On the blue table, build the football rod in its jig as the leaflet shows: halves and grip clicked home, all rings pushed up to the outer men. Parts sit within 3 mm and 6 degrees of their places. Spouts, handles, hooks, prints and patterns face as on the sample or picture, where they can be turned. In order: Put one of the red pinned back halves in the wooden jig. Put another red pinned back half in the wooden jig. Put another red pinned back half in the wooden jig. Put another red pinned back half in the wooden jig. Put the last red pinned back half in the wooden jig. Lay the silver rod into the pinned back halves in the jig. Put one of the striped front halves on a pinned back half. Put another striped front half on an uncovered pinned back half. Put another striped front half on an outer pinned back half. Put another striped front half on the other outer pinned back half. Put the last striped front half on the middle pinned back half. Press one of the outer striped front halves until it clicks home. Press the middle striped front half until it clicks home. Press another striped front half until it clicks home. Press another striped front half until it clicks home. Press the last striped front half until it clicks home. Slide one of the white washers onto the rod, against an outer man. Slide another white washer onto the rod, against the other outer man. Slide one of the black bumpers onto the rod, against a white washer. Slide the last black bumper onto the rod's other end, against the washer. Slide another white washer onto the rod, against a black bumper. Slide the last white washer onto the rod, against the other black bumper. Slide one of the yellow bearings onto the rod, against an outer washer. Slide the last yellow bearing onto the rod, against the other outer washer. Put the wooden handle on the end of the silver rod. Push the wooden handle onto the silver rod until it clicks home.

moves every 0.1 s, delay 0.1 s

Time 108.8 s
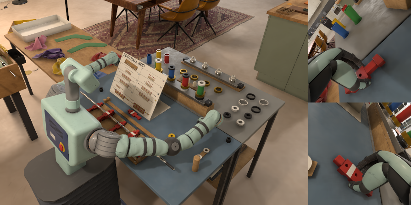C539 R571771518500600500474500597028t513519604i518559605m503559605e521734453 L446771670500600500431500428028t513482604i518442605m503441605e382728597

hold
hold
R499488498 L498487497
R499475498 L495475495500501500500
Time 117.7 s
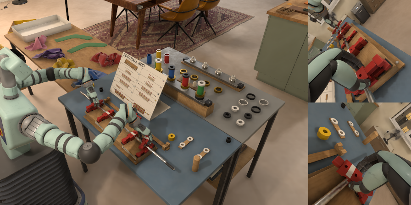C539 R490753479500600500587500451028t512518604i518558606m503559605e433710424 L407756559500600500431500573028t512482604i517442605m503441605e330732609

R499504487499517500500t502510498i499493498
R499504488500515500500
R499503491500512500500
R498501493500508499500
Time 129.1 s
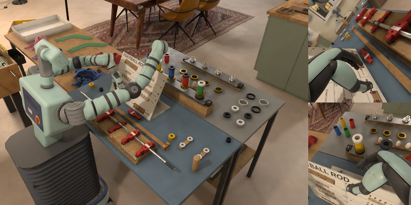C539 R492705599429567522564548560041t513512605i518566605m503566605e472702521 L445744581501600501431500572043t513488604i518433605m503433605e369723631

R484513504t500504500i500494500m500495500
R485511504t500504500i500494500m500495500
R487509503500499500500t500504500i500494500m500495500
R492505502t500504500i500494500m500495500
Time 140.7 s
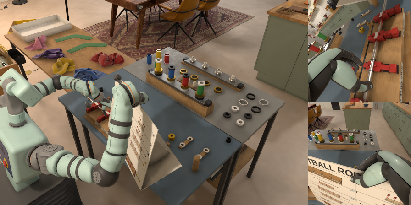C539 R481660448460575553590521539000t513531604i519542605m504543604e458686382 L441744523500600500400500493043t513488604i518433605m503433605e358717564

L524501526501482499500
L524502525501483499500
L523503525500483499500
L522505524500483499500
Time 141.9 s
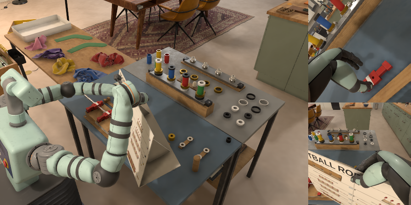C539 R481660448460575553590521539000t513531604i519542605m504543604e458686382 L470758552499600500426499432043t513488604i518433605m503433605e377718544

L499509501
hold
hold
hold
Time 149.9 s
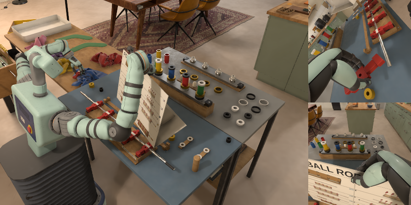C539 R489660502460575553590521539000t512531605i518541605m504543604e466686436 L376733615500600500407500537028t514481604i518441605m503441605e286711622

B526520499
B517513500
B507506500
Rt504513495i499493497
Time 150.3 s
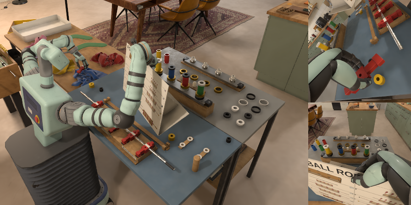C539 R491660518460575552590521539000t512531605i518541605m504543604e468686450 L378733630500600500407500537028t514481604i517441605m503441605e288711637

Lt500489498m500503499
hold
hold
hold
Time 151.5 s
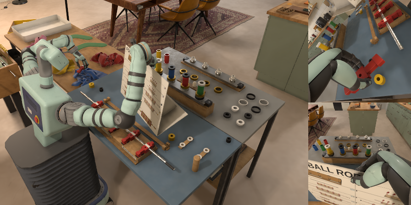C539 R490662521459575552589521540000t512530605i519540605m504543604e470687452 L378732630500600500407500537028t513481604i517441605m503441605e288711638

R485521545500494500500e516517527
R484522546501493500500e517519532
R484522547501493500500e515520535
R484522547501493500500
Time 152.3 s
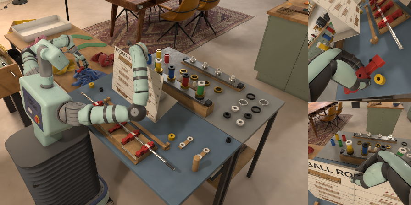C539 R478684562449575542579521558000t513530604i519540605m504543604e480701479 L378733630500600500407500537028t512481604i517441605m503441605e288711638

R486522545501494500500e500521543
R487520542501494499500e497518539
R489515532500495499500e495513531
R492510521500497500500
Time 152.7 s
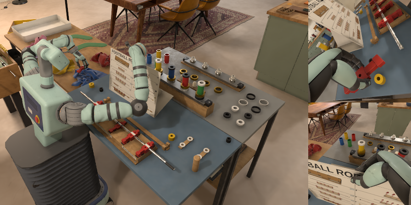C539 R472694582445575537573521565000t513530604i519540605m504543604e481708496 L378733630500600500407500537028t512481604i517441605m503441605e288711637

R496504509
hold
Lt502489498
hold
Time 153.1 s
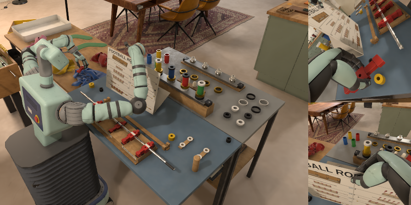C539 R470697588444575536571521567000t512530604i519540605m504543604e480711502 L378733630500600500407500537028t512481604i517441605m503441605e288711637

hold
hold
R500497498
R501497498
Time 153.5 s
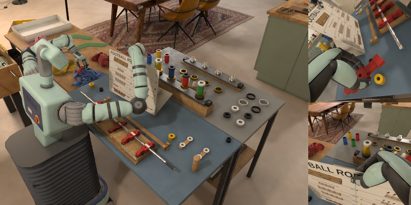C539 R470697588444575536571521567000t513530604i519540605m504543604e480711502 L378733630500600500407500537028t513481604i517441605m503441605e288711637

hold
hold
R499502498499502500500
R499506498498504499500
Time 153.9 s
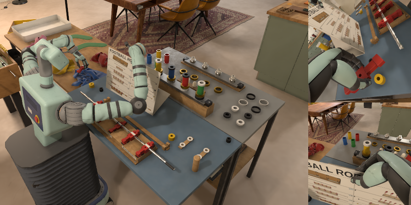C539 R470697588444575536571521567000t513530604i519540605m504543604e480711502 L378733630500600500407500537028t513481604i517441605m503441605e288711637

R499507498497505499500
R499507498497505499500
R499508499497505500500
R501509501496505501500
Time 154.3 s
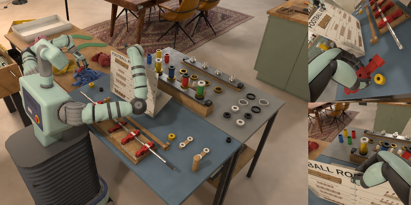C539 R470701588448577536576523561000t513530604i519540605m504543604e480711500 L378733630500600500407500537028t513481604i517441605m503441605e288711637

R507508506495503502500
R512507510494502504500
R514507512494501506500
R514506513494500506500
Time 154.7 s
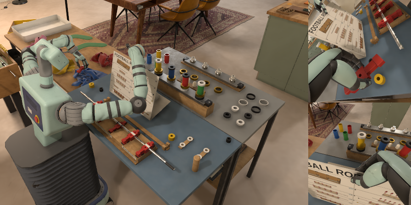C539 R473706590447578533578530555000t512530604i519540605m504543604e479710503 L378733630500600500407500537028t513481604i517441605m503441605e288711637

R514507513495500506500
R513507511495500505500
R512507510495500505500
R510507510495500505500
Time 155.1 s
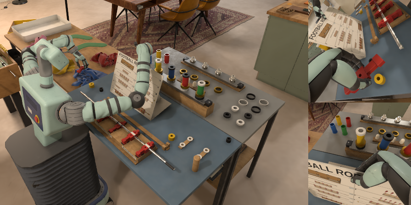C539 R480709596439575526574542552000t513530604i519540605m504543604e477708511 L378733630500600500407500537028t513481604i517441605m503441605e288711637

R510507509496501504500
R508506507497501503500
R504503503498500502500
hold
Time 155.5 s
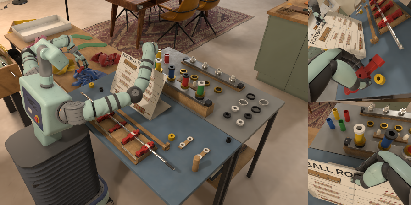C539 R484712601434572522571551548000t513531604i519540605m504543604e474705518 L378733630500600500407500537028t513481604i517441605m503441605e288711637

hold
R499500498t503510497i499496499
Rt501503499i499499499m500499499 Lt500489498
Rt500499500i500501500m500501500
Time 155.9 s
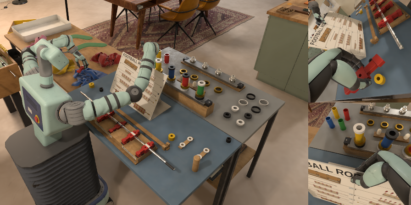C539 R484712601433572521571552548000t513531604i519541605m504543604e474705518 L378733630500600500407500537028t513481604i517441605m503441605e288711637

Rt500498500m500501500
Rt500498500i500501501m500502500
Rt500497500i500501501m500502500
Rt500495500i500506501m500506500
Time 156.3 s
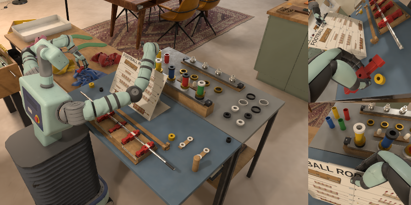C539 R484713601434572521571551548003t513528604i519543606m504545604e474705518 L378733630500600500407500537028t512481604i517441605m503441605e288711637

Rt500490500i499516500m500512501
Rt500486500i499520500m500516501
Rt500489500i499519499
Rt500495500i500509499
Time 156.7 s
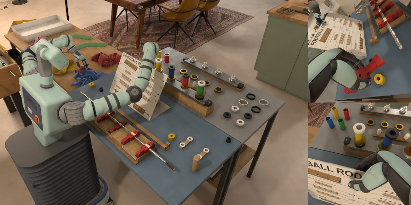C539 R484713601434572521571551548029t512517605i518558607m504559605e474705518 L378733630500600500407500537028t512481604i517441605m503441605e288711637

Rm500503500
hold
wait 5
R506493496502502502500 L508499497500502500500
R513487494504503504500 L517500494500505500500
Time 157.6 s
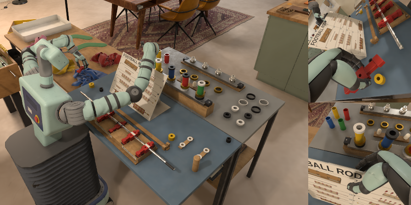C539 R484713601434572521571551548036t512515605i518564606m504563605e474705518 L378733630500600500407500537028t512481604i517441605m503441605e288711637

R517484492506504506500 L528501491500507500500
R517483490507505506500 L536502490500509500500
R510483484507505506500e506503488 L538502489501510500500
R498484476506504505500e510509479 L536502489501509499500
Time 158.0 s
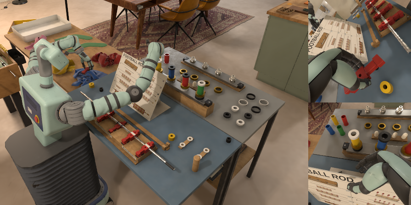C539 R491706599430564531570553548036t512515605i518564606m504563605e475703516 L389734627499600499411500546028t512481604i517441605m503441605e303716643

R482489469503503503500 L527501490500507499500
R469495465501501501500 L517500493500505499500
R462498463 L508499496
R460498463
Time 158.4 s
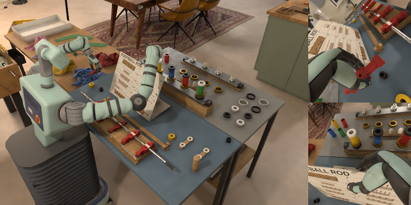C539 R485702587429559538570553548037t512515605i518564606m504564605e480708502 L402735624499600500417500556028t512481604i517441605m503441605e318720646

R461499463e503505466
R462499464e501503468
R463499464e500499467
R463500464e498497468
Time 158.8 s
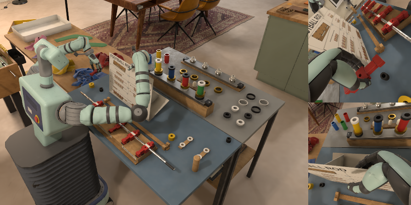C539 R468702572429559538570553548037t512515605i518564606m504564605e481710484 L403735623500600500417500557028t512481604i517441605m503441605e319720646

R464499466e497497470
R467498469
R474499476
R482498483
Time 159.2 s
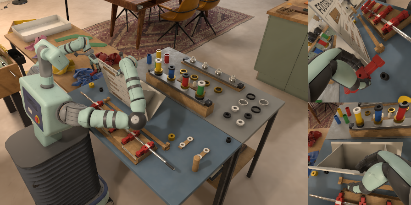C539 R453703557429559538570553548037t512515605i518564606m504564605e480708470 L403735623500600500417500556028t512481604i517441605m503441605e319721646

R490499491
hold
hold
hold
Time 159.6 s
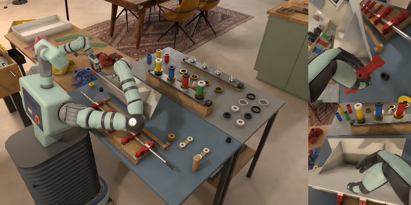C539 R448702553429559538569554548037t512515605i518564606m504564605e479707466 L403735623500600500417500556028t512481604i517441605m503441605e319721646

R499498499
hold
B499498500
B494491500
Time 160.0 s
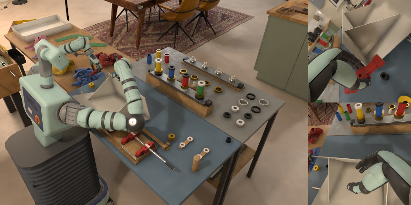C539 R448702553428559537569554548037t512515605i518564606m504564605e479707466 L403735623500600500417500556028t512481604i517441605m503441605e319721646

Lt502488498m500503500 B489483500
B489481500
B494489500
hold
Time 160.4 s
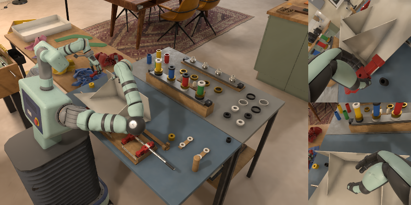C539 R449702546428559537569554548037t512515605i518564606m504564605e480706459 L404735617500600500417500556028t513481605i517441605m503441605e320720640

B499499500
B499498500
B499498500
B498497500
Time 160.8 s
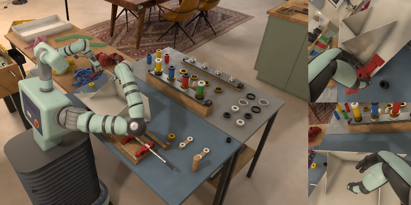C539 R450703547428559537569554548037t512515605i518564606m504564605e481707458 L404736617500600499417501556028t513481605i517441605m503441605e321721638

B497495500
B496494500
B496494500
B496494500
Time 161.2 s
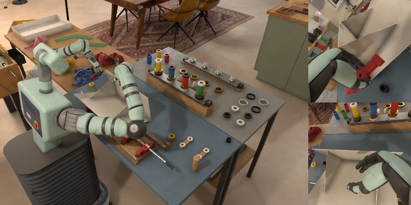C539 R450702542428559537569554548037t512515605i518564606m504564605e481707455 L405735613500600500417500556028t513481605i517441605m503441605e321721636

B496493500
Lt500489497 B495492500
B495492500
B495492500
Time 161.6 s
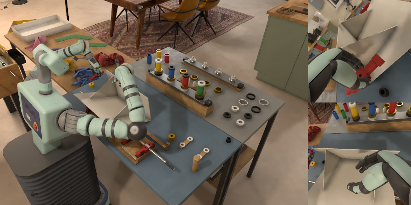C539 R451702539428559537569554548037t512515605i518564606m504564605e481707452 L406735610500600500417500556028t513481605i517441605m503441605e322721632

B495491500
B495491501
B494491501
B494491500
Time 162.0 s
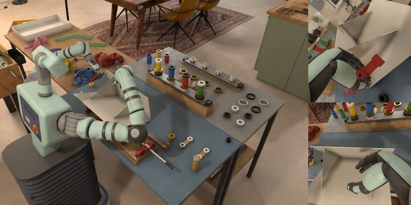C539 R452702535428559537569554548037t512515605i518564606m504564605e483707448 L406735605500600500417500556028t513481604i517441605m503441605e323721628

B495491500
B495491500
B495491500
B495492500
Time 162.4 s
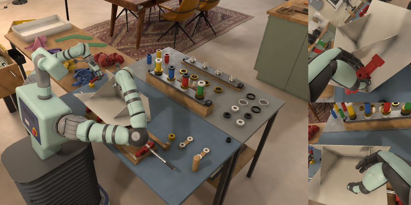C539 R453702530428559537569554548037t512515605i518564606m504564605e483707443 L407735601500600500417500556028t513481604i517441605m503441605e323721623

B495492500
B495493500
B496494500
B496494500
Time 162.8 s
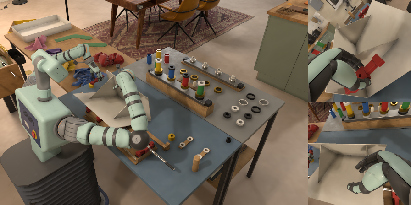C539 R454702526428559537569554548037t512515605i518564606m504564605e484707438 L408735596500600500417500556028t513481604i517441605m503441605e324721619

B497494500
B497495500
B498496500
B498497500
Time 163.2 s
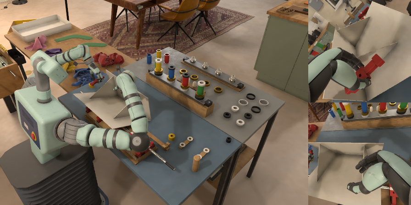C539 R454702524428559537569554548037t512515605i518564606m504564605e485707436 L409735594500600500417500556028t513481604i517441605m503441605e325721617

hold
B499499500
hold
hold
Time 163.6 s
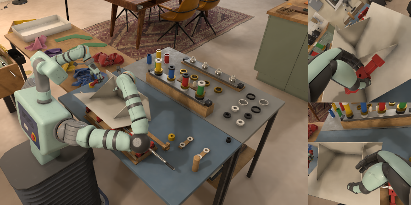C539 R454702522428559537569554548037t512515605i518564606m504564605e485707435 L409735593500600500417500556028t513481604i517441605m503441605e325721615

hold
B500499500
hold
B499498500
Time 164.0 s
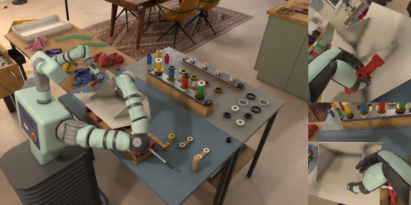C539 R455702522428559537569554548037t512515605i518564606m504564605e485707435 L409735593500600500417500556028t513481604i517441605m503441605e325721615

hold
B498498500
B498498500
B498497500
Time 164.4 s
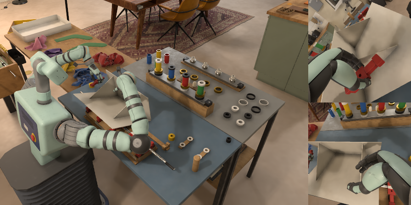C539 R455702521428559537569554548037t512515605i518564606m504564605e485707434 L409735591500600500417500556028t513481604i517441605m503441605e325721614

B499497500
B498497500
B498497500
B498496500
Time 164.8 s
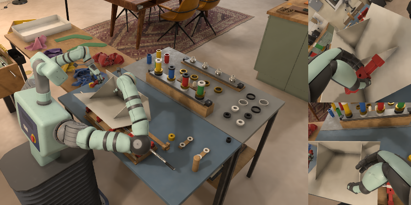C539 R455702520428559537569554548037t512515605i518564606m504564605e486707433 L410735590500600500417500556028t513481604i517441605m503441605e325721613

B498496500
B498496500
B498496500
B497496500
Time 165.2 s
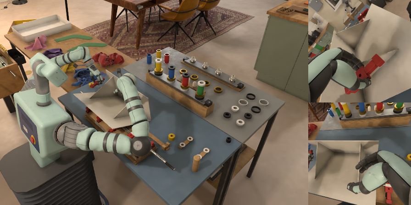C539 R456702518428559537569554548037t512515605i518564606m504564605e486707431 L410735588500600500417500556028t513481604i517441605m503441605e326721611

B497496500
B497496500
B497496500
Lt501489498i500507498m501504498 B497495500
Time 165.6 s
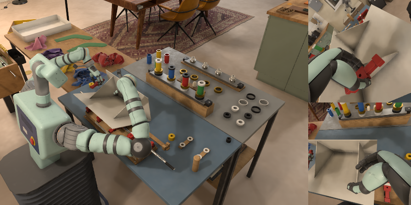C539 R456702516428559537569554548037t512515605i518564606m504564605e486707429 L410735586500600500417500556028t513481604i517441605m503441605e326721609

B497495500
B498496500
B498496500
B497495500
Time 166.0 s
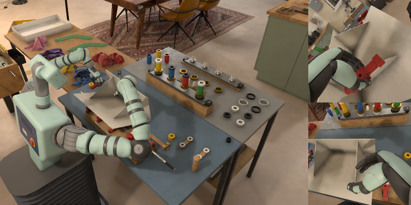C539 R456702513428559537569554548037t512515605i518564606m504564605e487707426 L411735584500600500417500556028t513481604i518442605m504441605e327721607

B497495500
B497496500
B497496500
B497495500
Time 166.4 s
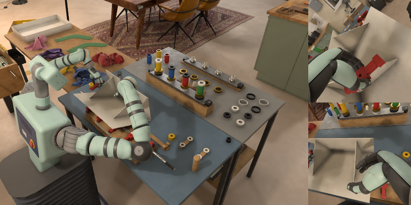C539 R457702511428559537569554548037t512515605i518564606m504564605e487707424 L411735581500600500417500556028t513481604i518442605m504441605e327721604

B498496500
B498496500
B498496500
B498496500
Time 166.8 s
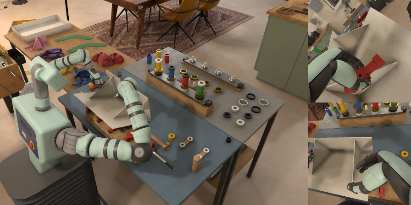C539 R457702509428559537569554548037t512515605i518564606m504564605e488707422 L412735579500600500417500556028t513482604i518442605m504441605e328721602

B498497500
B498497500
B498497500
B498497500
